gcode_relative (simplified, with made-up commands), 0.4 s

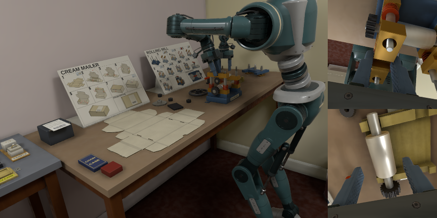R 497 -298 95, -1 0 -100, -100 0 1, 63. L 328 60 159, -36 -1 -93, 0 -100 1, 29. Base. Camera -399 1211 471, 67 -66 -34, -73 -68 -10

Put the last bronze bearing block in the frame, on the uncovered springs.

T2 G91 G1 X-0.1 Y0.1 Z-7.7 A0.0 B0.0 C0.0 S0.0
